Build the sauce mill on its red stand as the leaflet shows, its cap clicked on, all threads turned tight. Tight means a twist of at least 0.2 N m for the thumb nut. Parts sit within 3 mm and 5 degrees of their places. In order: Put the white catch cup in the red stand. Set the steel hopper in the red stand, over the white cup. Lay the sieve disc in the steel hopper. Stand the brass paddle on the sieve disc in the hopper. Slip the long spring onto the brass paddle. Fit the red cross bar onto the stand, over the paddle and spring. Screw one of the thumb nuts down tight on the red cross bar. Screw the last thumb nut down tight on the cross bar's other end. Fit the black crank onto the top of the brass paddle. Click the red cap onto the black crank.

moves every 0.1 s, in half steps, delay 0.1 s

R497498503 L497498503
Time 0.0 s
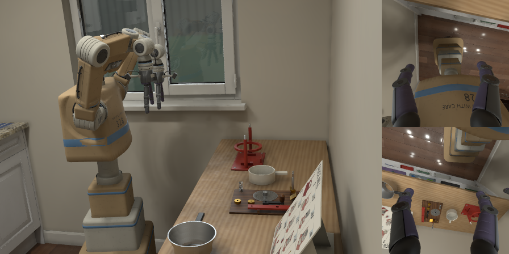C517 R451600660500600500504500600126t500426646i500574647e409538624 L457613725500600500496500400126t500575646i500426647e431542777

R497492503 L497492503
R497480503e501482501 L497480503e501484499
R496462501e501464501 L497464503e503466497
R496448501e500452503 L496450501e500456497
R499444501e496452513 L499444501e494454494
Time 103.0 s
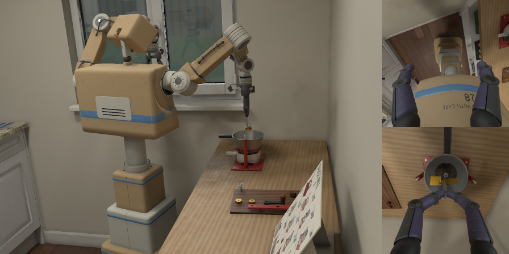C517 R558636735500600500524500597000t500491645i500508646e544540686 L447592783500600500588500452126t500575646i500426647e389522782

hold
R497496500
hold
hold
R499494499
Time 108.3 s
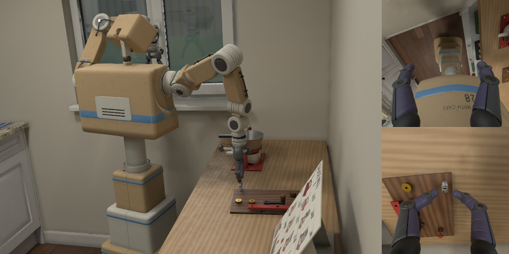C517 R539680649500600500530500595028t500477645i500522646e529555636 L447592783500600500588500452126t500575646i500426647e389522783

R499534499
R497542497
R496538499499500499500
R497522500
R497506500
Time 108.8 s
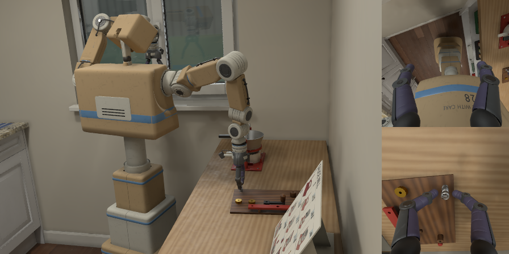C517 R539688648500600500530500595028t500477645i500522646e534562637 L447592782500600500588500452126t500575646i500426647e389522783

hold
hold
Rt500503500i500496500
hold
Rt500503500i500496500
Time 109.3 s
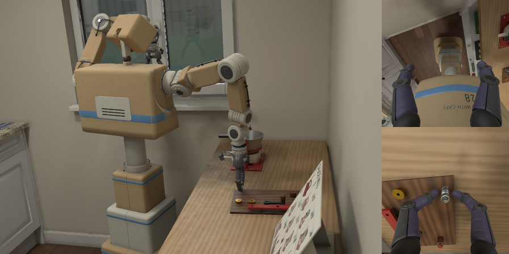C517 R539689648500600500530500595025t500478645i500521646e534563637 L447592782500600500588500452126t500575646i500426647e389522783

Rt500503500i500496500
Rt500503500i500496500
Rt500503500i500496500
Rt500503501i500496500
Rt500503501i500496500
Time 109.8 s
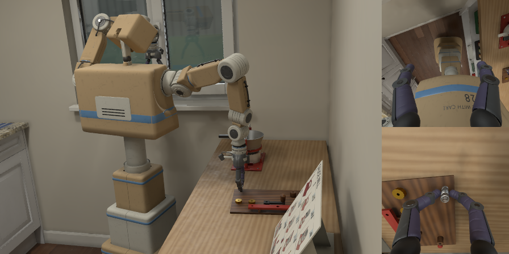C517 R539689648500600500530500595016t500483645i500515646e534563637 L447592782500600500588500452126t500575646i500426647e389522783

Rt500499500i500499500
Rt500503498i500494497
Rt500506497i500490496
Rt500508497i500488495
R497494500
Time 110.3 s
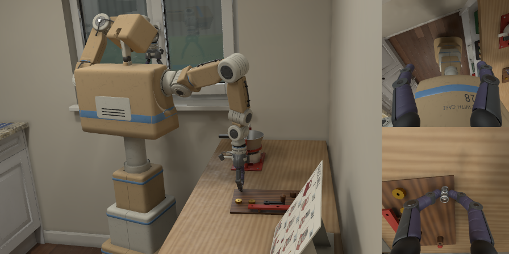C517 R539689648500600500530500595013t500484645i500513646e534563637 L447592782500600500588500452126t500575646i500426647e389522783

R497480500t500508497
R501464504
R510454524
R520452551500498500500
R531450574
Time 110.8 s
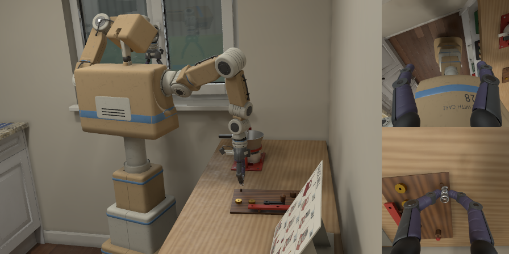C517 R541682652500600500530500595012t500484645i500513646e532558637 L447592782500600500588500452126t500575646i500426647e389522783

R539450591
R541448601500498500500
R538448601
R536444605503498500500e531522526
R531446605503498500500
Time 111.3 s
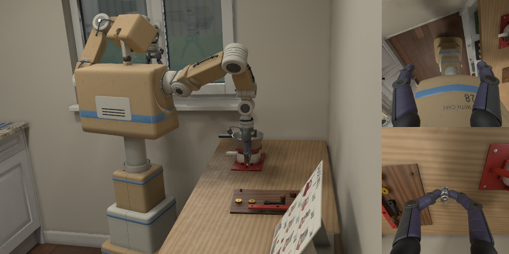C517 R551669676500600499529501596012t500484645i500513646e537556643 L447593783500600500588500452126t500575646i500426647e389522783

R528444608500498500500
R524446603500498500500e549546547
R517454591e544544550
R510462575501498499500e537538548
R508464565e528512551
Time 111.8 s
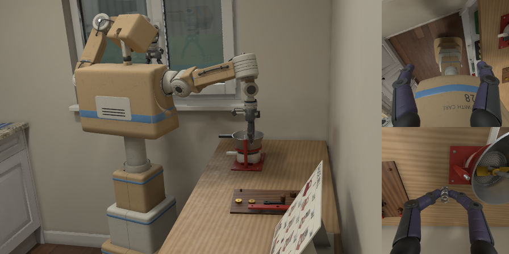C517 R558656702500600500527500596012t500484645i500513646e547566653 L447593783500600500588500452126t500575646i500426647e389522783

R508458571e514452571
R507454583e501410592
R504454595501496501500
R502458591503496500500
R500468576503496500500
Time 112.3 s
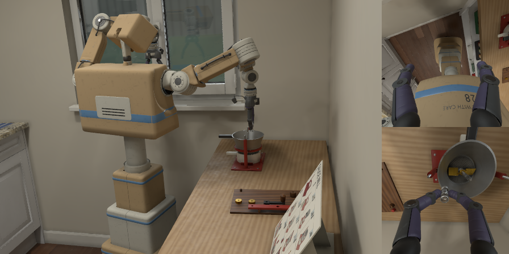C517 R561646723500600499526501597012t500484645i500513646e551554673 L447592783500600500588500452126t500575646i500426647e389522783

R497480557
R497488540
R497494520
hold
hold
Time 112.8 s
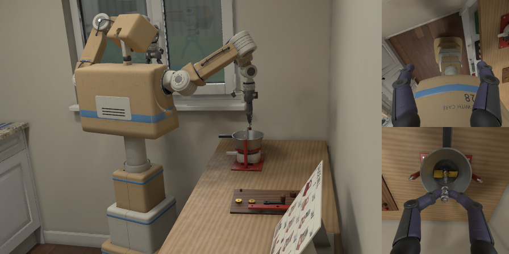C517 R561643734500600499525501597012t500484645i500513646e549548686 L447592782500600500588500452126t500575646i500426647e389522783

hold
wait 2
R497496497
hold
R497496497
hold
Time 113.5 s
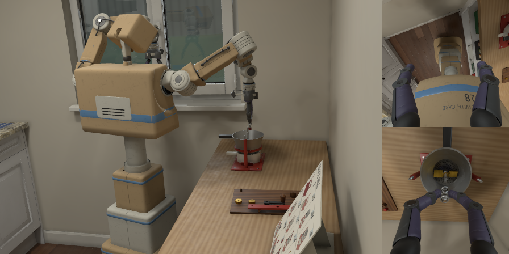C517 R561643734500600500525500597012t500484645i500513646e549548685 L447592783500600500588500452126t500575646i500426647e389522783

hold
R484506504500500497500
R475518508
R479528504500500497500
R490534501
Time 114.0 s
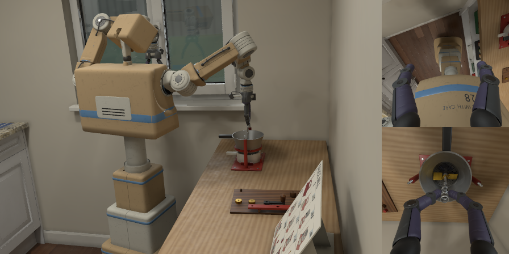C517 R558646735501600500525500597012t500484645i500513646e549549687 L447592782500600500588500452126t500575646i500426647e389522783

R496536499
R497538500
R499546499
R497556500
R496550499
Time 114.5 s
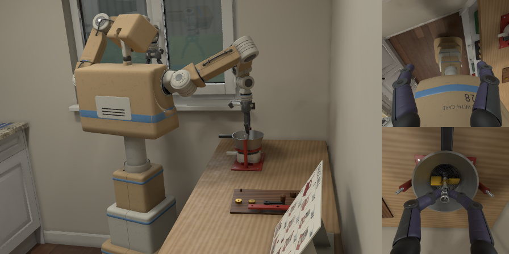C517 R558656735501600500525500597012t500484645i500513646e552554690 L447592782500600500588500452126t500575646i500426647e389522783

R496538499
R497520500
hold
hold
R497496497
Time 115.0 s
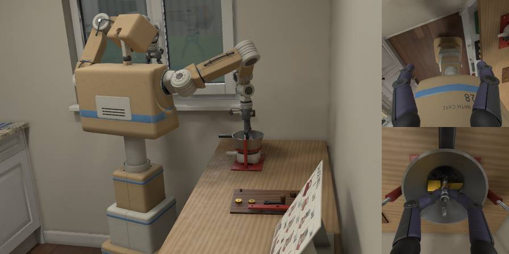C517 R558665735501600500525500597012t500484645i500513646e554558694 L447592782500600500588500452126t500575646i500426647e389522783

Rt500506498i500492498
Rt500502499i500497499
Rt500499500i500501500
Rt500496500i500503499
Rt500495500i500504500
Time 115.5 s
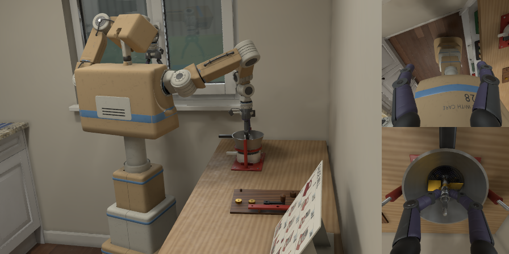C517 R558665735501600500525500597014t500483645i500514646e554558693 L447592782500600500588500452126t500575646i500426647e389522783

hold
Rt500499500i500504500
Rt500500501i500504500
R497492500
R497476500t500499500
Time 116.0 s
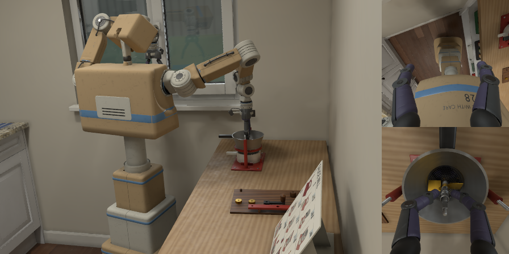C517 R558665735501600500525500597023t500479646i500519646e554558693 L447592782500600500588500452126t500575646i500426647e389522783

R496456499t500499500
R497430497
R497414489t500495500i500506500
R500426452
R502452411
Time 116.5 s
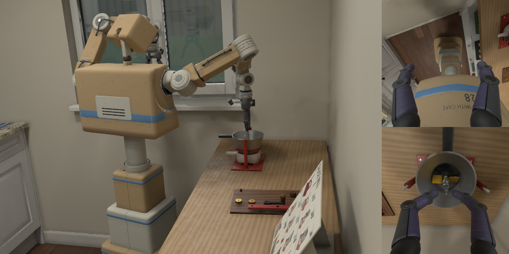C517 R558650733502600500525499597030t500476646i500523646e551552688 L447592783500600500588500452126t500575646i500426647e389522783

R503486387500498500500
R505510380e483528392
R505526383497498500500e469504412
R502532383497498500500e459488425
R500536381497498500500e455482435
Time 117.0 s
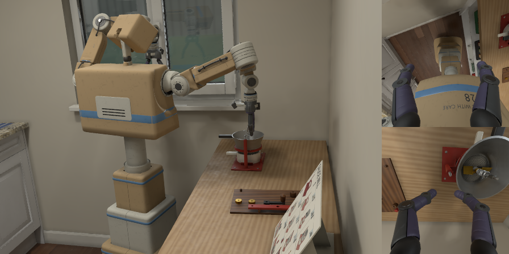C517 R560650704501600501523499597036t500474646i500526646e547556659 L447592782500600500588500452126t500575646i500426647e389522783

R500538378497498500500
R502540374
R503540373
R503540373499498501500
R502540371
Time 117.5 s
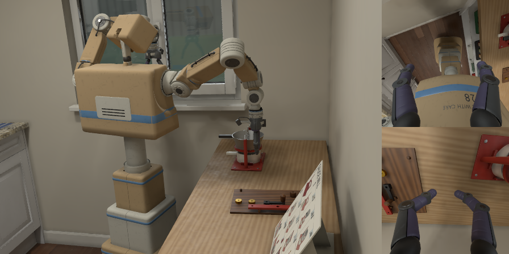C517 R561661673501600501522499598036t500474646i500526646e535551645 L447592782500600500588500452126t500575646i500426647e389522783

R502540371
R502540374499498499500
R503540376
R502540377
R503540373497498500500
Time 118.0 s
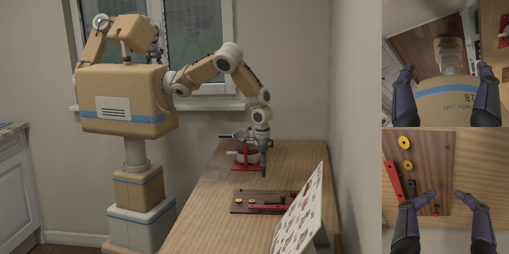C517 R562672643501600501520499598036t500474646i500526646e530554638 L447592782500600500588500452126t500575646i500426647e389522783

R502540374
R502536383
R502532397e503560480
R500526421499498499500
R499520445
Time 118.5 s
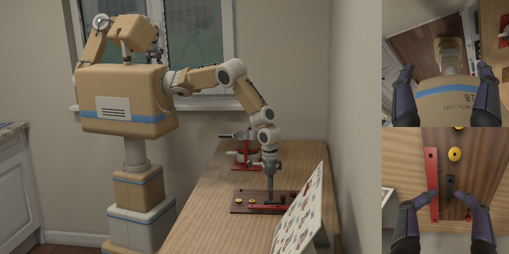C517 R564683609500600501519499598036t500474646i500526646e532567633 L447592782500600500588500452126t500575646i500426647e389522783

R499512467
R497504486
R497498497
hold
hold
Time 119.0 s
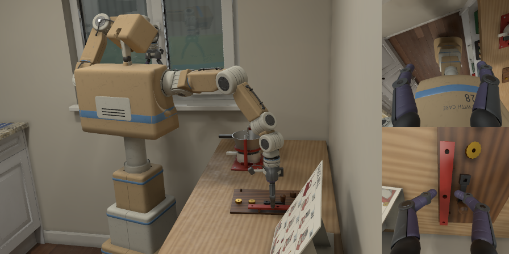C517 R564686603501600500518500598036t500474646i500526646e532574632 L447592782500600500588500452126t500575646i500426647e389522783

hold
hold
R496498501
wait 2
R497498500
R497506500
R497514500
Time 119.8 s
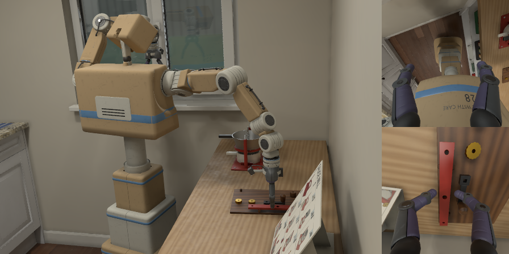C517 R564686604501600500518500598036t500474646i500526646e532574632 L447592782500600500588500452126t500575646i500426647e389522783

R497518500
R497516500e500526494
R497510500500502503500e496520496
hold
R497496500500500500500
